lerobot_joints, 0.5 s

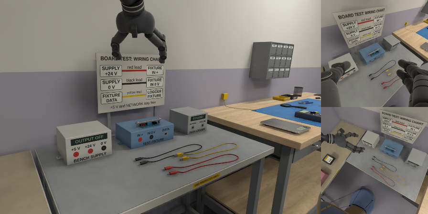R joints 145 -9 -132 111 -74 16 -36, 734 -23 436, 48 -55 -68, -73 -68 3, 128, tips 0 -77 177, 15 74 178, -15 74 178. Torso joints 766. Base. Camera 146 471 437, 68 -69 -23, -71 -70 3
{"j1.pos": 145.0, "j2.pos": -8.6, "j3.pos": -131.6, "j4.pos": 111.3, "j5.pos": -73.7, "j6.pos": 16.2, "j7.pos": -36.2, "grip.pos": 84, "thumb_x.pos": 0.0, "thumb_y.pos": -76.9, "thumb_z.pos": 176.5, "index_x.pos": 15.2, "index_y.pos": 73.8, "index_z.pos": 178.0, "middle_x.pos": -15.2, "middle_y.pos": 73.8, "middle_z.pos": 178.0, "t1.pos": 766.4, "forward.pos": 0.0, "left.pos": 0.0, "turn_left.pos": 0.0}

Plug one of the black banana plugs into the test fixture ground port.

{"j1.pos": 139.4, "j2.pos": -3.9, "j3.pos": -130.7, "j4.pos": 108.2, "j5.pos": -70.3, "j6.pos": 17.8, "j7.pos": -31.6, "grip.pos": 62, "thumb_x.pos": 0.0, "thumb_y.pos": -62.8, "thumb_z.pos": 176.7, "index_x.pos": 15.2, "index_y.pos": 50.9, "index_z.pos": 178.0, "middle_x.pos": -15.2, "middle_y.pos": 50.9, "middle_z.pos": 178.0, "t1.pos": 766.2, "forward.pos": 0.1, "left.pos": 0.1, "turn_left.pos": 0.0}
